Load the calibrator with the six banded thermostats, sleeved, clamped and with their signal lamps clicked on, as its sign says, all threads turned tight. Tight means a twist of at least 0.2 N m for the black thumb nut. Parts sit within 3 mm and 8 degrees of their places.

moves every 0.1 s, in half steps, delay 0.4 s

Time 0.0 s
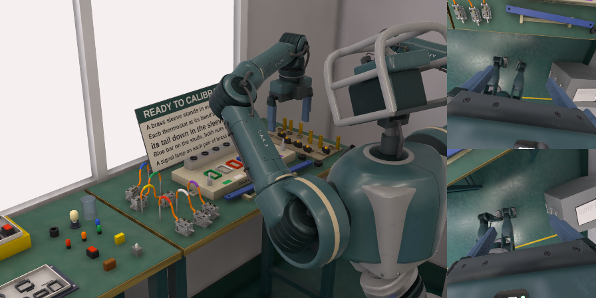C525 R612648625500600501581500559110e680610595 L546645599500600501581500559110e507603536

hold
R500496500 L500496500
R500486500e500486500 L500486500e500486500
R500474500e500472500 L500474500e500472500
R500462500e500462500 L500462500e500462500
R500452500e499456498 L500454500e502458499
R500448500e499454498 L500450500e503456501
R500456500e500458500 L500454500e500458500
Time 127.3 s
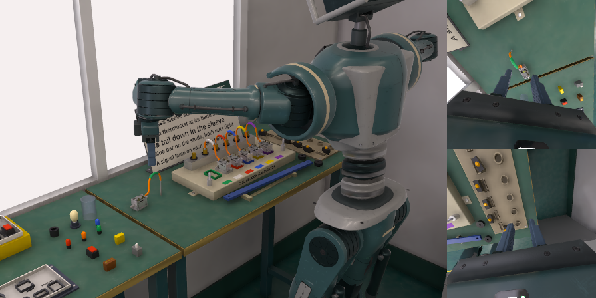C525 R595685724501600501571499571031e664617700 L447680616500600501529501404041e464607544

L487542491500466500500
L494534496
L499520498500498500500
hold
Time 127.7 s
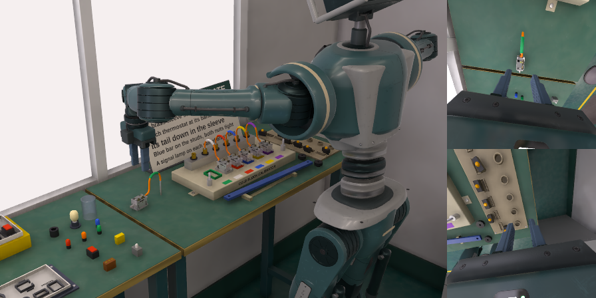C525 R595685724501600501571499571031e664617700 L440684611500600501574501432041e464609542

hold
hold
hold
L498522501
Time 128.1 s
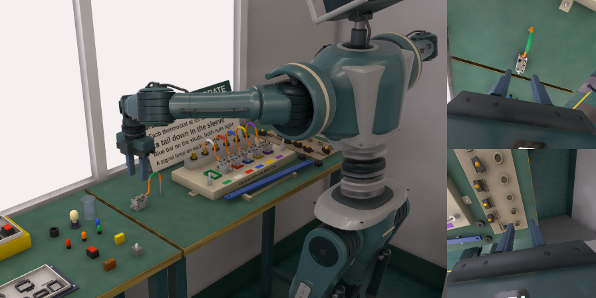C525 R595685724501600501571499571031e664617700 L440689610500600501577500437041e464611543

L497546499
L499562498
L500566500501500502500
L500560500
L500550500
L500540500
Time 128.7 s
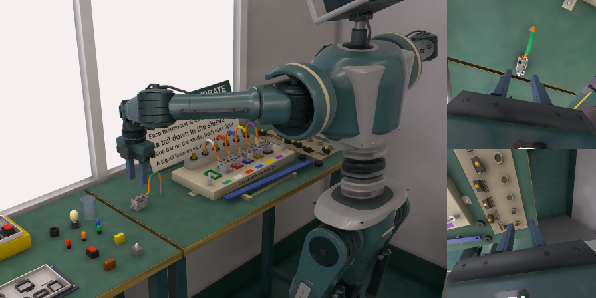C525 R595685724501600501571499571031e664617700 L439696610500600501577500437041e464614545

L500528500
L500514500
hold
hold
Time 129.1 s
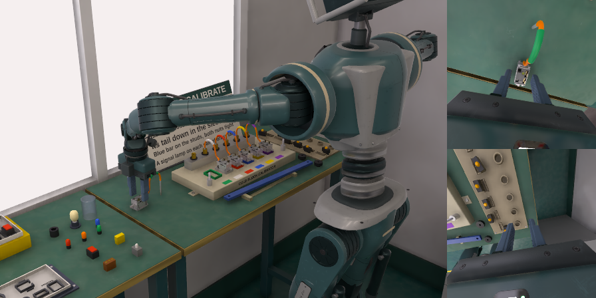C525 R595685724501600501571499571031e664617700 L439708610500600501577501437041e464619548

L500498500500500500474
hold
hold
hold
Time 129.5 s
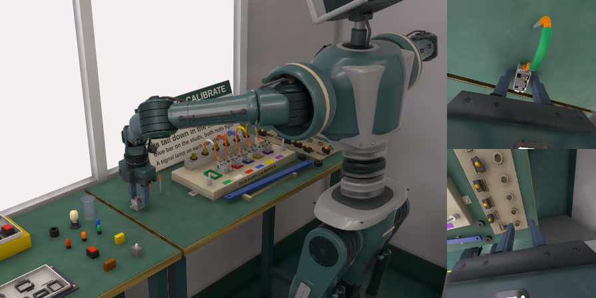C525 R595685724501600501571499571031e664617700 L439711610500600501577501437041e464620549

hold
hold
hold
hold
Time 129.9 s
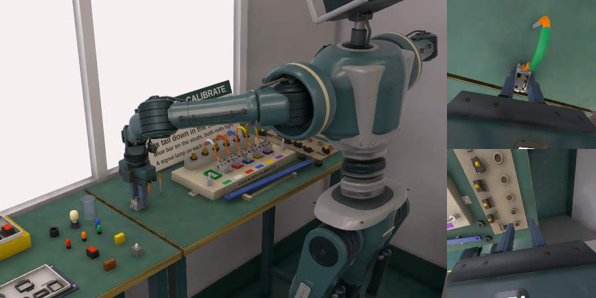C525 R595685724501600501571499571031e664617700 L439711610500600501577501437024e464620548

L500474500
L500446500500502500500
L504428503500508500500e499462485
L507420505500518500500
L513420509499536498500
L522432513499554498500
L528452520500570500500
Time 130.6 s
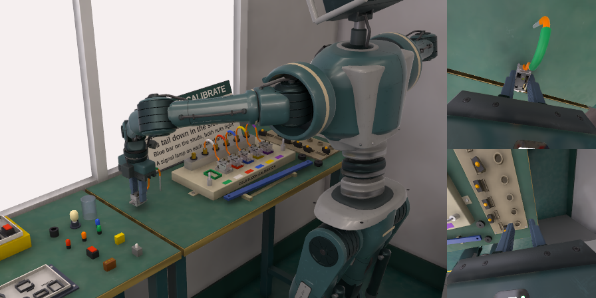C525 R595685724501600501571499571031e664617700 L439703610499600501576501436024e464615546

L531474520500580500500
L533490521500584500500
L533498521500584500500
L533502521500584500500e498496519
